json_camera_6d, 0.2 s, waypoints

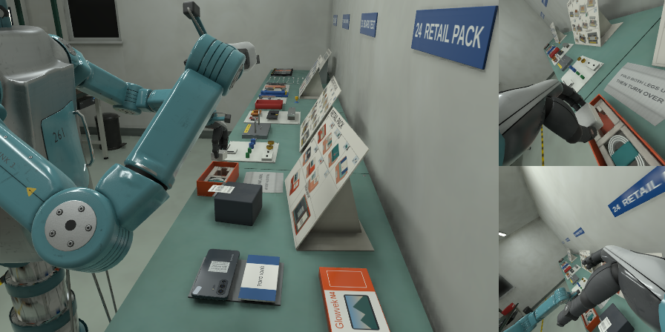R -63 -212 750, -52 -15 84, 85 -24 48, 96, tips 15 -12 123, 21 106 124, 4 106 125. L -100 -49 1280, 1 93 36, -26 35 -90, 45, tips 15 -18 124, 22 -78 125, 4 -79 125. Base. Camera 537, -1 -93 -37
{"right": {"position": [-0.063, -0.212, 0.750], "rotation": [-0.126, -0.960, -0.250, 0.845, -0.236, 0.479], "gripper": 0.096, "thumb": [0.015, -0.012, 0.123], "index": [0.021, 0.106, 0.124], "middle": [0.004, 0.106, 0.125]}, "left": {"position": [-0.100, -0.049, 1.280], "rotation": [0.965, 0.087, -0.248, -0.263, 0.354, -0.897], "gripper": 0.045, "thumb": [0.015, -0.018, 0.124], "index": [0.022, -0.078, 0.125], "middle": [0.004, -0.079, 0.125]}, "base": [0.000, 0.000, 0.000]}

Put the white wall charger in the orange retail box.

{"right": {"position": [-0.063, -0.212, 0.749], "rotation": [-0.126, -0.960, -0.251, 0.845, -0.237, 0.479], "gripper": 0.096, "thumb": [0.015, -0.012, 0.123], "index": [0.021, 0.106, 0.124], "middle": [0.004, 0.106, 0.125]}, "left": {"position": [-0.100, -0.049, 1.287], "rotation": [0.980, 0.071, -0.188, -0.201, 0.361, -0.910], "gripper": 0.030, "thumb": [0.016, -0.033, 0.121], "index": [0.021, -0.067, 0.124], "middle": [0.005, -0.074, 0.124]}, "base": [0.000, 0.000, 0.000]}
